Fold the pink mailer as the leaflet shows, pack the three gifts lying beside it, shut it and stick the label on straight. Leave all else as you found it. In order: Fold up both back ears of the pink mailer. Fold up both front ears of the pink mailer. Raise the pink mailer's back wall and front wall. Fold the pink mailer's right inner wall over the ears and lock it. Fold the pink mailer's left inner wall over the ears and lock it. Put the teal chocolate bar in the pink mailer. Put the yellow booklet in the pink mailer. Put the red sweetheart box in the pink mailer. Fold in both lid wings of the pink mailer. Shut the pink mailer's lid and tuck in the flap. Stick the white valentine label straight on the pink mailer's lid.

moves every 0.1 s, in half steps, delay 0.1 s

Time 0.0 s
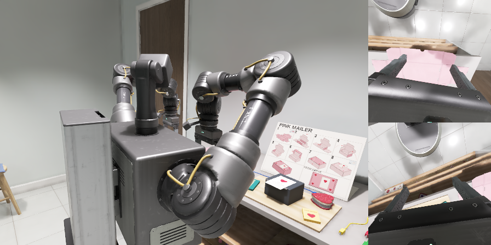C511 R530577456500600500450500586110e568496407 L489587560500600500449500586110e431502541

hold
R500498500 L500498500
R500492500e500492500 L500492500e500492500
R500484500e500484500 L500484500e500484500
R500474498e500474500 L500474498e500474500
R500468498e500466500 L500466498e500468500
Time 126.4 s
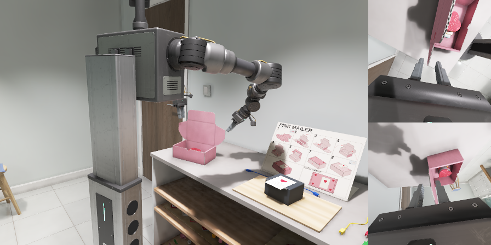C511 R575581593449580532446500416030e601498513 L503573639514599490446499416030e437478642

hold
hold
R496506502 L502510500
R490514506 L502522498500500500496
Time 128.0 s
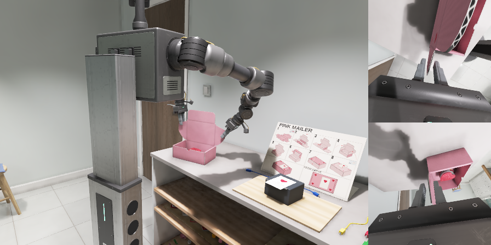C511 R567593598449580532446500416019e596506520 L505584638515598490446500416018e440486640

R500498500500500500496 L498500500500500500496
L500500500
R500500500500500500496 L500500500500500500496
hold
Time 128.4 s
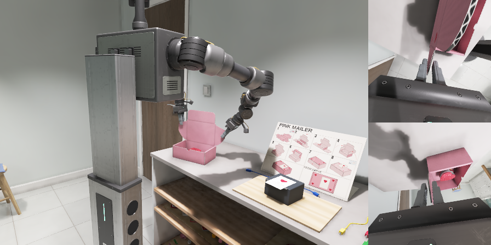C511 R567593598449580532446500416011e596506520 L504584638515598490446500416009e440486640

R500500500500500500497 L500500500500500500497
hold
R500498500500500500497 L500498498500500500497
hold
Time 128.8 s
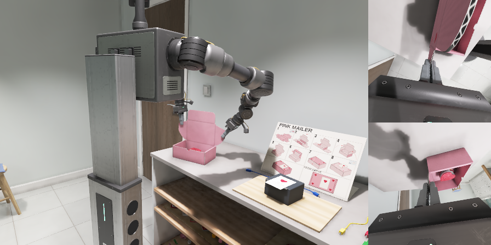C511 R567593598449580532446500416003e596506520 L504584638515598490446500416002e440486640

R500500500 L500500500
L500500500500498500500
R498500498500504500500 L498500498500494500500
R496500496500510500506 L498498496500488500506
R494500492500520500500 L496498494500480500500
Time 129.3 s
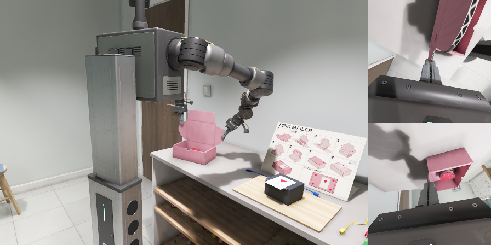C511 R567593598449580532445499416002e596506519 L504584638515598490448500415002e440486640

R492500488500528500500 L496498490500470500500
R488500486500534500500e516512449 L496500488500464500500
R488500486500534500500 L496500486500462500500
R486500488500534500500 L496500486500462500500
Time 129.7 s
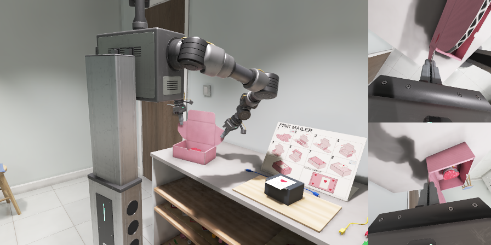C511 R566593596457580541431500428002e599509511 L504584636516598494464500407002e437487641

R486500490500536500500 L498500488500460500500
R486500490500536500500 L500500488500460502500
R486500490500536502500 L500500486500460502500
R486500492500536502500 L500500486500462500500
